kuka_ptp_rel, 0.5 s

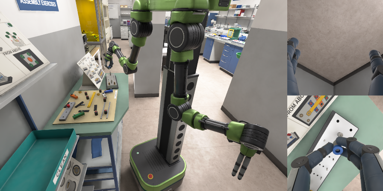R joints 82 21 99 40 -113 84, 213 -735 144, 1 -28 -96, -90 -43 11, 4, tips 0 -10 145, 12 10 145, -12 12 146. L joints 100 0 110 -44 -108 -94, -60 576 50, -4 6 -100, -95 -33 2, 126, tips 0 75 145, 12 -74 147, -12 -74 147. Torso joints 673. Base. Camera 543 725 649, -40 -77 -51, -89 45 2

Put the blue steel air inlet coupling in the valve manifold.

R: PTP_REL {A1 4.17, A2 8.85, A3 -16.16, A4 -0.20, A5 5.52, A6 13.07}
R: GRIP(0.0)
L: PTP_REL {A1 -0.02, A2 0.04, A3 -0.06, A4 -0.01, A5 0.00, A6 0.02}
